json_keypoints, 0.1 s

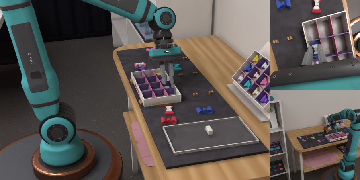R 489 74 55, 14 -34 -93, -92 -39 0, 16. Camera 676 -1183 658, -22 87 -45, 97 22 -5
{"arm": {"points": [472.6, 114.8, 167.1, 506.0, 81.2, 55.4, 472.7, 67.1, 55.5]}}

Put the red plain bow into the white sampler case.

{"arm": {"points": [479.1, 102.6, 199.9, 508.5, 65.5, 88.1, 473.9, 55.1, 88.3]}}
